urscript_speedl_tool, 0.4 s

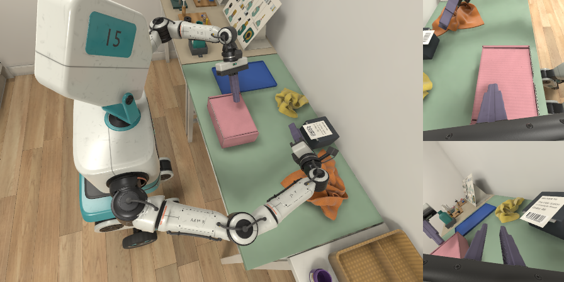R 417 712 492, 3 30 95, 75 63 -22, 30. L 185 726 644, 27 81 -52, -89 0 -46, 0. Base. Camera 844, 9 86 50, 99 -10 0

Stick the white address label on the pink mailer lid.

speedl(in_tool([0.032, 0.082, -0.058, -0.23, 0.43, 1.17]), a=5) # right
rq_move(196) # right
speedl(in_tool([0.000, 0.000, 0.000, 0.00, 0.00, 0.00]), a=5) # left
rq_move(255) # left
set_base([0.000, 0.000, 0.000])
